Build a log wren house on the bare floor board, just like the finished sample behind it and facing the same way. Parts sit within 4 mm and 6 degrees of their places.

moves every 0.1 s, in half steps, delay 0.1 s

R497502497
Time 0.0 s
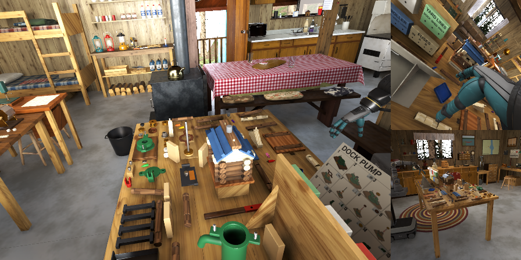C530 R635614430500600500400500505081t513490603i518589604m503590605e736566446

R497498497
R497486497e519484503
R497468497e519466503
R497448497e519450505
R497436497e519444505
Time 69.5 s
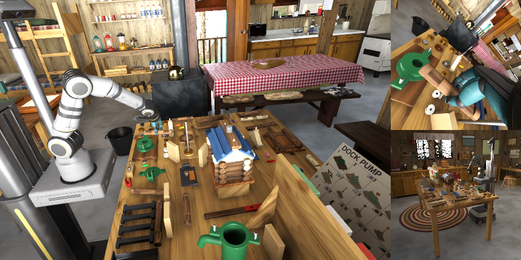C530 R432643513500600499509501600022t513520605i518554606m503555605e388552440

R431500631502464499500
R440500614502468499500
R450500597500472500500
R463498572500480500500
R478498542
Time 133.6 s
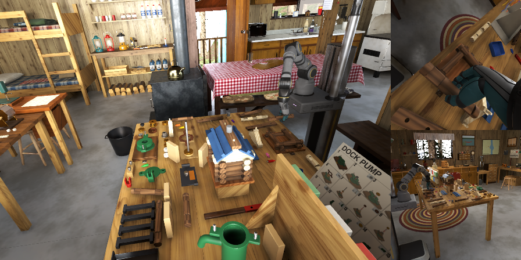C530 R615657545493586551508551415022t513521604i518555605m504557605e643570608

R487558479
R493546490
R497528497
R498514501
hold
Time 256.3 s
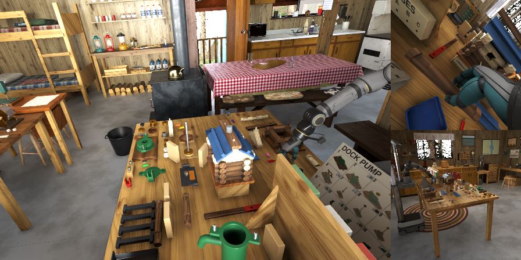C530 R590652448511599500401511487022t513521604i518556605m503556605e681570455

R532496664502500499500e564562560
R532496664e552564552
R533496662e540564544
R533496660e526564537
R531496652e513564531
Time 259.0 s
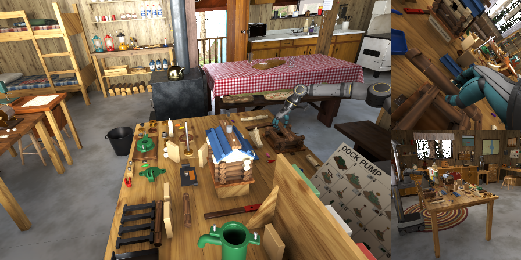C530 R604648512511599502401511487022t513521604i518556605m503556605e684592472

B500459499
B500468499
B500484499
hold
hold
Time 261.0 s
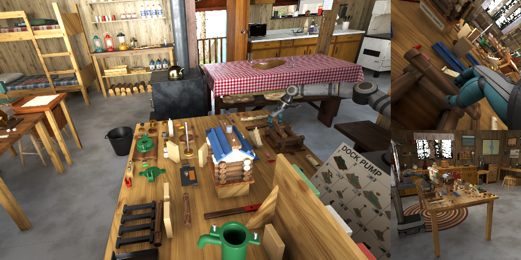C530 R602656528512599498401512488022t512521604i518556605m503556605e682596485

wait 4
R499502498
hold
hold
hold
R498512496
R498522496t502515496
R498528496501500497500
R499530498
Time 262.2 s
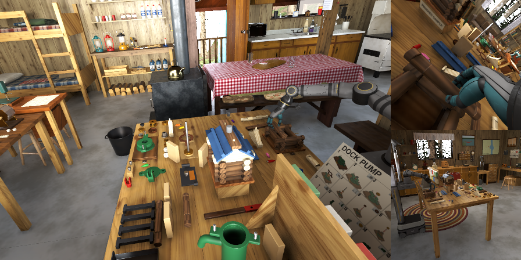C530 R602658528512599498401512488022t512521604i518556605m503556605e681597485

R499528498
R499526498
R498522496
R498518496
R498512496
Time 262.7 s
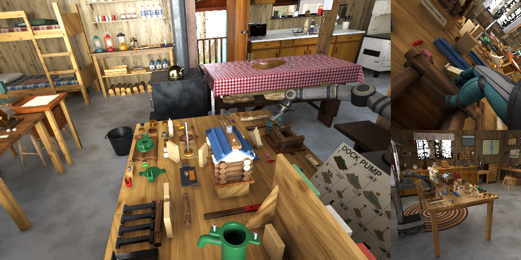C530 R602662528513599498402513488022t513521604i518556605m503556605e681599485

R498508496
R499506498
hold
hold
hold
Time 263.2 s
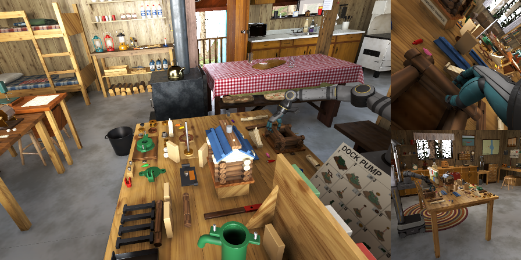C530 R602663528513599498401512488022t513521604i518556605m503556605e680599485

Rt501507499i499495499m500498500
Rt499500500i500500501m500499500
Rt500499500i500501500m500501500
Rt500499500i500502500m500502500
Rt500499500i500502500m500503500
Rt500498500i500503500m500503500
Rt500493500i500508500m500508500
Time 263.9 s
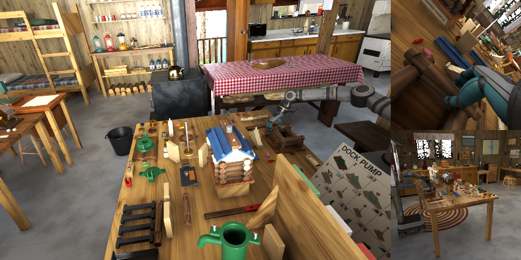C530 R602663528513599498401513488028t512519604i518559606m503559605e680600485

hold
Ri500506500
hold
hold
hold
R498490496
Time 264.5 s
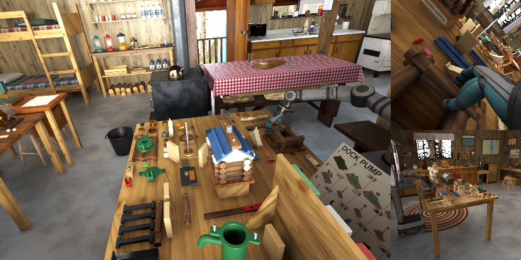C530 R602663528513599498401513488041t512512604i518566606m503566605e680600485

R500470496
R505450485
R516438465501500502500
R534444436502500504500e586438498
R551462405500500506500e614430493
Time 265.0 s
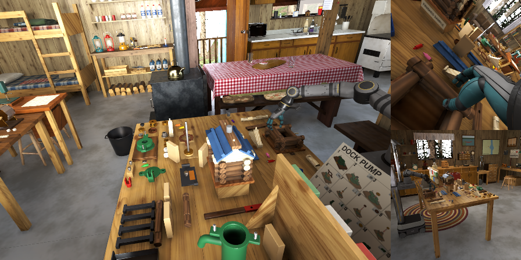C530 R605654523511599499401511488042t512512604i518566606m503566605e686592485

R569482380500500506500e629428481
R577494363499502507500e629426467
R582502355500500506500e624428454
R582504350499500509500
R582504350499500509500
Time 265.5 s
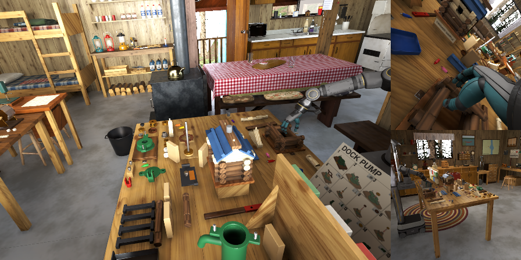C530 R619652500506600500401506489042t512512604i518566606m503566605e708576478

R582504350499500507500
R577512359499500507500
R570526373500500504500
R556544396500500504500
R538560425
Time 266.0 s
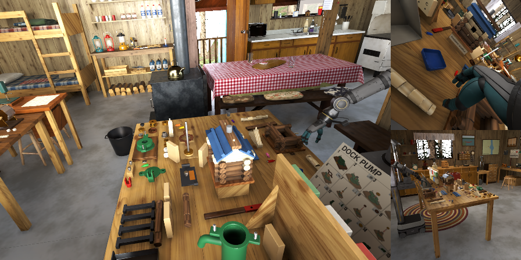C530 R635655472501600501401501489042t512512604i518566606m503566605e720564464

R522566454
R508562473
R502548484
R499530492
R498518494
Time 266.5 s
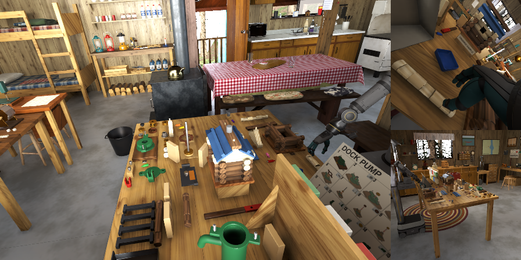C530 R637664468500600500401500489042t512512604i518566606m503566605e716563465

hold
hold
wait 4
R494506496
hold
hold
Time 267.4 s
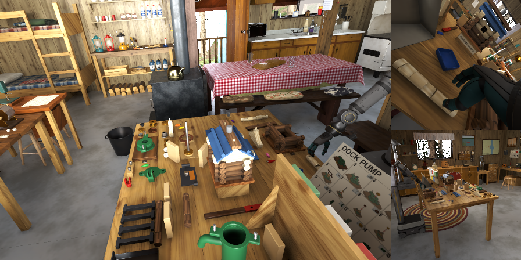C530 R637665468500600500401500489042t512512604i518566606m503566605e715563465

hold
hold
R497526493
R496548491500498500500
R495570489
R495578489498498501500
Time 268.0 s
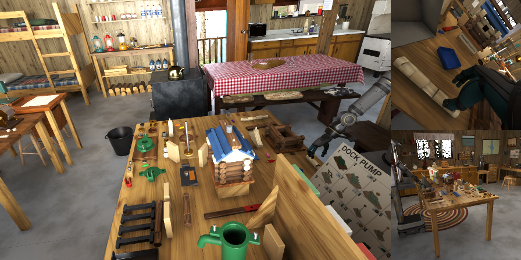C530 R637670468500600500401500489042t512512604i518566606m503566605e710564468

R496574491
R499562492
R498542494
R497524493
hold
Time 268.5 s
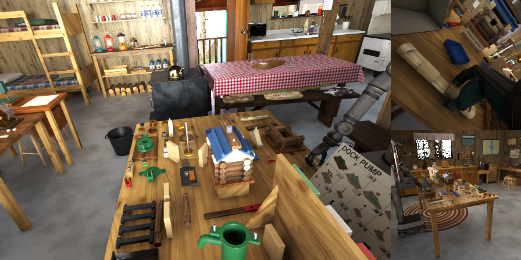C530 R637680467500600499401500488042t512512604i518566606m503566605e702568473

hold
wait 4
R498504494
hold
hold
hold
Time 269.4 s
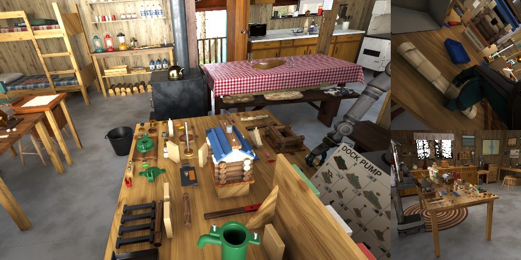C530 R637680467500600499401500488042t512512604i518566606m503566605e702568473

Rt500504500i500497500m500498500
Rt500506500i500495500m500495500
Ri500494500
Rt500505500i500494499m500495500
Rt500504500i500493500m500495500
Rt500504500i500494500m500495500
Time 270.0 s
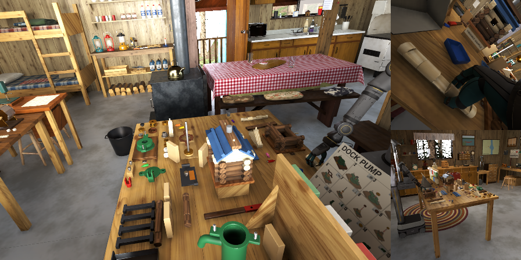C530 R637680467500600499401500488028t513519605i518558605m503560605e702568473

Rt500504500i500495500m500495500
Rt500499500i500499500m500495500
Rt500501500i500498500m501500500
Rt501509498i500493498m500499499
Rt501517496i499489497m500497499
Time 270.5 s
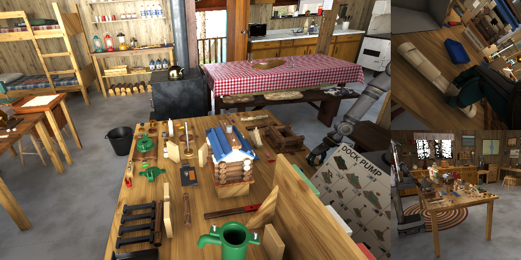C530 R637680467500600499401500488024t513519605i518555606m504557605e702568473

Rt502521494i499487496m500495498
R495502493i499487496
R495486493t502520494i499486495m500494498
R495464493
R495436498
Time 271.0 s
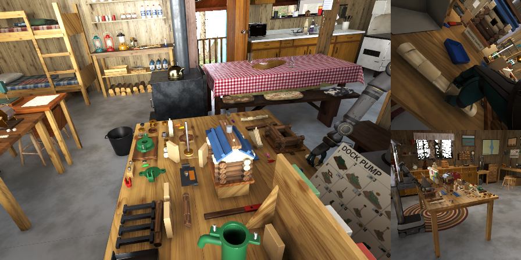C530 R636678467500600499401500488022t512521604i517555605m503556605e704567472

R494414502
R490392513502500499500
R487378525
R480384556
R475402589e578558510
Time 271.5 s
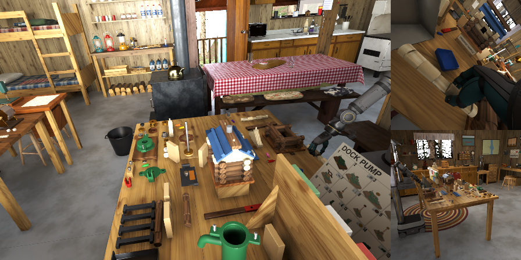C530 R635657471500600500401500488022t512521604i517555605m503556605e720564464

R474434624
R474466643
R478488655
R480498658
R482502657502500499500
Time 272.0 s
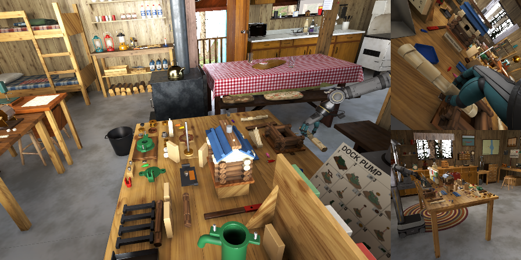C530 R631648499500600500401500488022t512521604i517555605m503556605e723577474

R481504656
R481506645502498499500e446576553
R479508630
R481516610
R484526585
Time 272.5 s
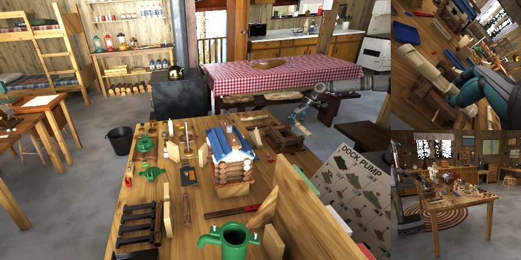C530 R628649527500600499401500487022t512521604i517555605m503556605e712590484

R488534555
R492538527
R495530509
hold
hold
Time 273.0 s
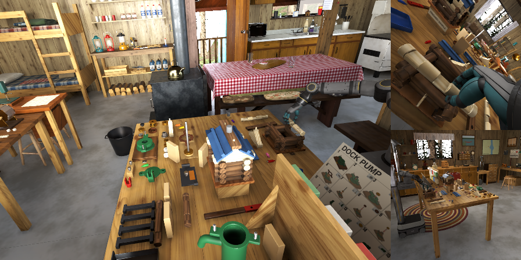C530 R627655534500600500401500487022t512521604i517555605m503556605e707596486

hold
hold
R499512498499502498500
R501522497497502499500
R500530496495502498500
R498532496495502498500
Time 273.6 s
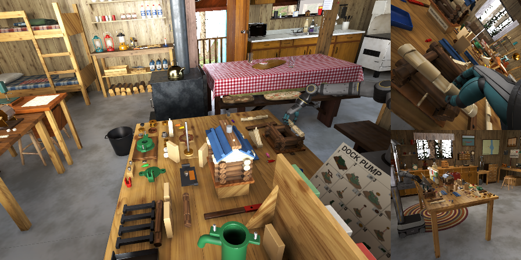C530 R627657534501600499401501488022t512521604i517555605m503556605e706597486

R498528496
R498526496
R498522496
R498518496
R498514496
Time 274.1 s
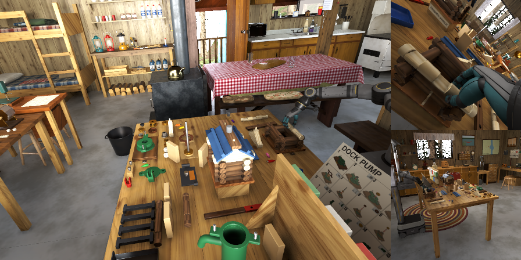C530 R627662534502600497401501488022t512521604i517555605m503556605e705599487

hold
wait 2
Rt501510498i500493498m500497499
Rt501500500i500500501m500500501
Rt500499500i500501500m500501500
Rt500499500i500502500m500502500
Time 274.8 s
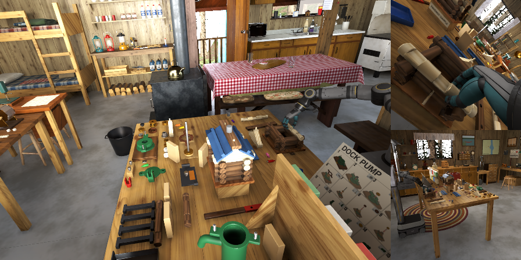C530 R627663534502600497401501488025t512519605i517556606m503557605e705599487

Rt500498499i500502499m500502499
Rt500498500i500503500m500503500
Rt500494500i500508500m500507500
Rt500496500i500507500
hold
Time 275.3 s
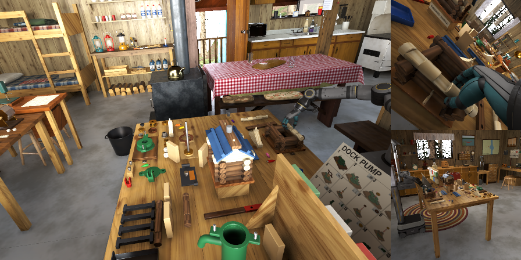C530 R627663534502600497401501488037t512514604i517564605m503564605e705599487

Ri501501500
R498490496
R498470496
R493450483
R486438461e518470492
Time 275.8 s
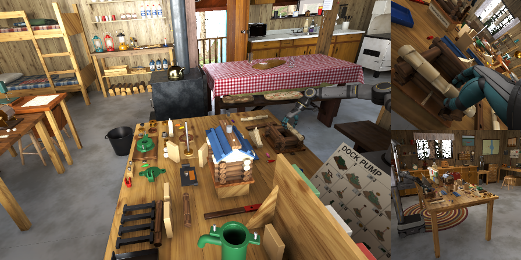C530 R627660534501600497401501488038t512514604i518564606m503565605e706597487

R473440427
R464452394501500497500
R455468367
R450480350500500496500
R446486341500500496500
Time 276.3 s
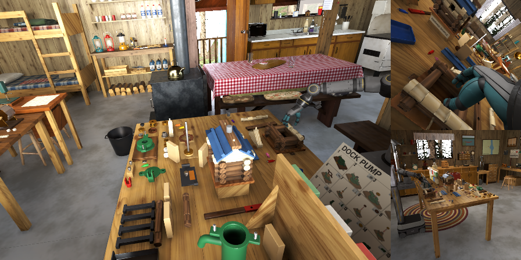C530 R620650515503600498401502489038t512514604i518564606m503565605e709585482

R446488336500498496500e491432469
R444488337500498496500e480434467
R441488338500498496500e466436465
R435488341e452436459
R429490341500500496500e440440456
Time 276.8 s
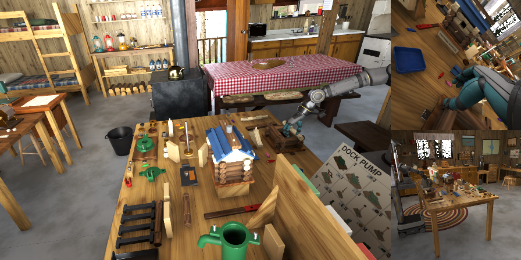C530 R609647484506600499401505488038t512514604i518564606m503565605e701570475

R427490342503498497500
R427490342502498495500
R433490342
R443490339501500497500
R454490346501500497500
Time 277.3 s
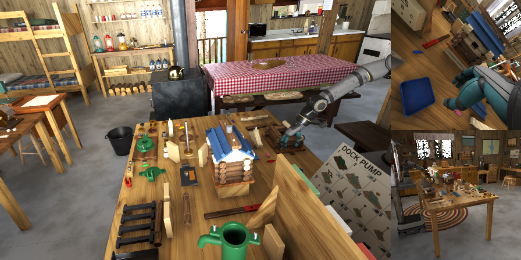C530 R596644454508600500401508487038t512514604i518564606m503565605e684559462

R465492354
R471494369501498497500e470476445
R477496388e480484457
R484498416
R489502448
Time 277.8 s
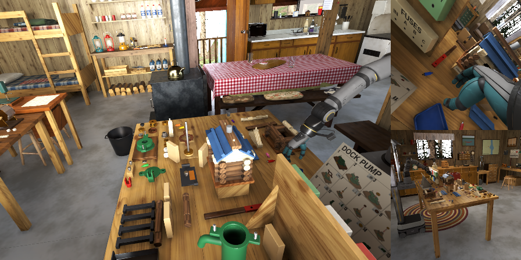C530 R590642428510599501401510487038t512514604i518564606m503565605e675554449

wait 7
R494506496
hold
hold
hold
hold
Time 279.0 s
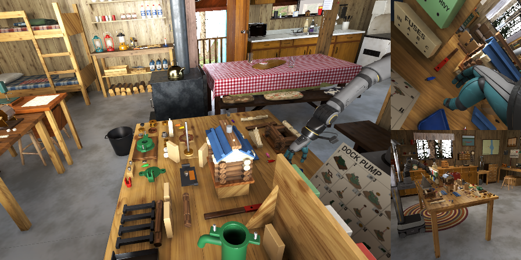C530 R590642427510600501401510487038t512514604i518564606m503565605e674554448

B500506500
B500517500
B500531500
B500542500
B500551500
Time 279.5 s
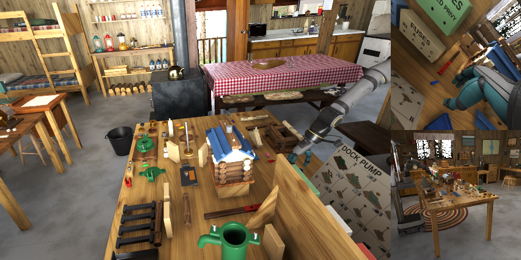C530 R591642413510599501401510487038t512514604i518564606m503565605e675554436

B499558500
B499564500
B499567500
B500568500
B500566500
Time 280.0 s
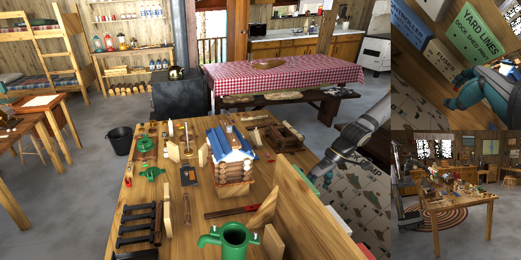C530 R596642380510600501401510487038t512514604i518564606m503565605e679553404

B500562500
B500555500
B500546500
B500535500
R496506500 B500523500
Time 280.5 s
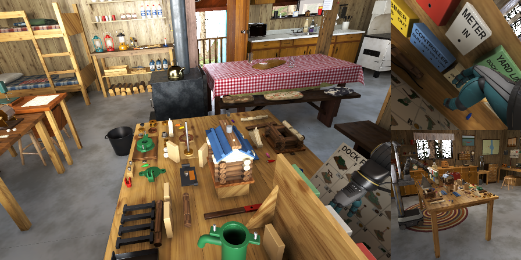C530 R598642357510600501401510487038t512514604i518564606m503565605e682554379

B500510500
hold
hold
hold
hold
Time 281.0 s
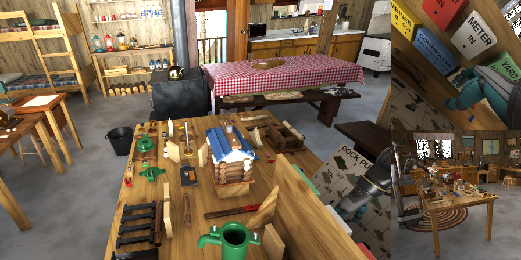C530 R599642355510600501401510487038t512514604i518564606m503565605e682554376

hold
hold
R496516480
R494528461
R494542440
R493554422
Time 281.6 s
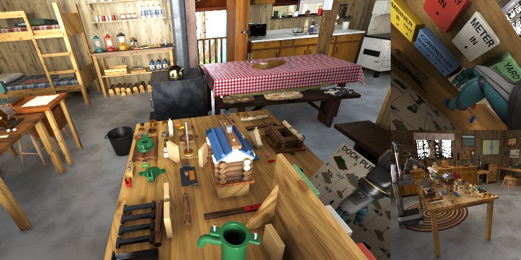C530 R599644352510599501401510487038t512514604i518564606m503565605e680554373

R492564408
R493570396
R494572394
R494568398e458514437
R496562408
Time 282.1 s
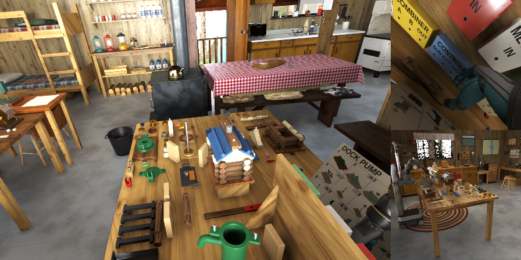C530 R598657332510599501401510487038t512514604i518564606m503565605e669556360

R495554422500500500500
R495544437
R497534451
R496522469
hold
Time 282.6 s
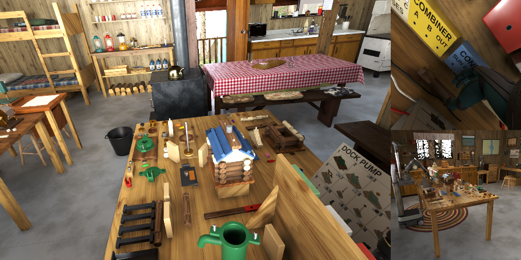C530 R597665321511599501401511487038t512514604i518564606m503565605e662560353

hold
hold
hold
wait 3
R490522498
R485544495502502499500
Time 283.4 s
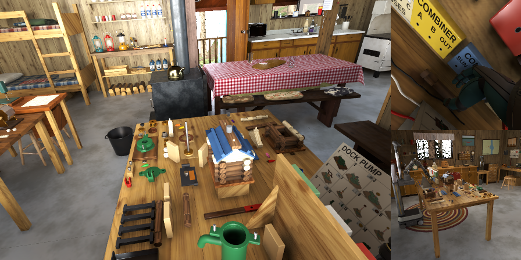C530 R597665320510599501401510487038t512514604i518564606m503565605e661561352

R479566496502504499500
R476574495
R479570496
R483558496
R488538497
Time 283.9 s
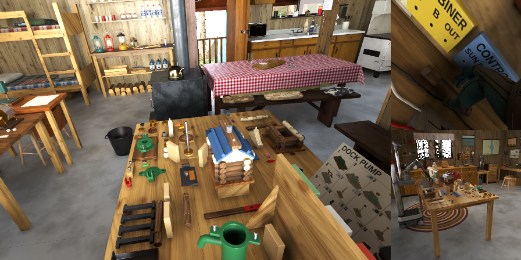C530 R594677320511599502401511489037t512514604i518564606m503563605e654569349

hold
R492510497
hold
Rm501501500
hold
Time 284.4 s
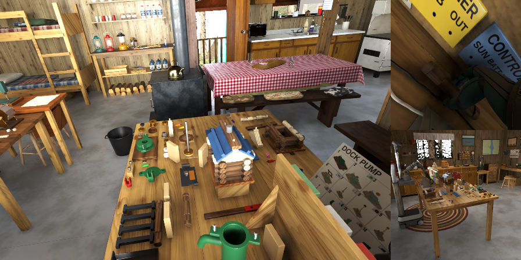C530 R593681320510599502401511489038t512514604i518564606m503564605e653571348

hold
Rt501503500i500497499m500498500
Rt501505500i500494500m500496500
Rm500495500
Rt500504500i500496500m500495500
Rt500504500i500495500m500495500
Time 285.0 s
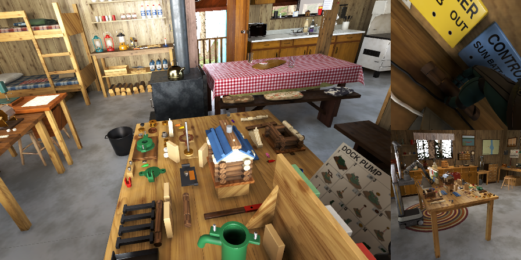C530 R593681320510599502401511489027t513519604i518558605m504559605e653571349

Ri500495500m500495500
Rt500501500i500495500m500495500
Rt500502500i500498500m499500500
Rt501509498i499496498m500499499
Rt501515496i499493497m500498498
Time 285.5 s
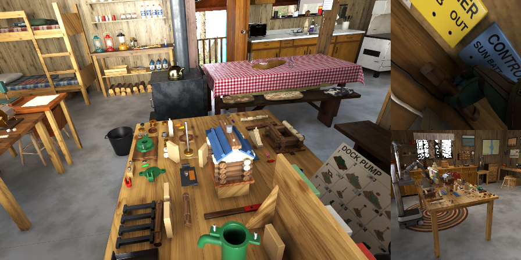C530 R593681320511599502401511489024t513519605i518556606m503557605e653571348

R497498497t501516496i499491497m500496498
R501480497i500490497
R506456500m500495499
R514428507
R519408518
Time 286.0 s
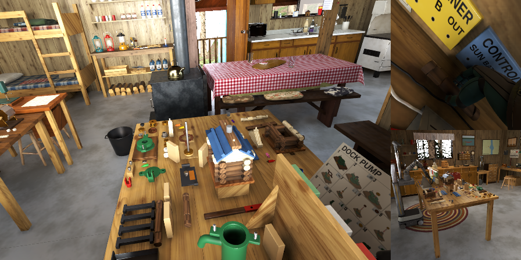C530 R595673320510599502401510489022t513521604i518556605m503556605e656567349

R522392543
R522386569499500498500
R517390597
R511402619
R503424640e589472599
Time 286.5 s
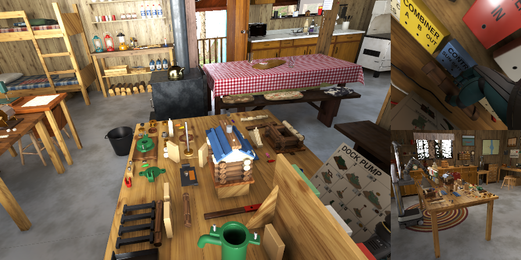C530 R599653334510599501401510489022t513521604i518555605m503556605e672554360

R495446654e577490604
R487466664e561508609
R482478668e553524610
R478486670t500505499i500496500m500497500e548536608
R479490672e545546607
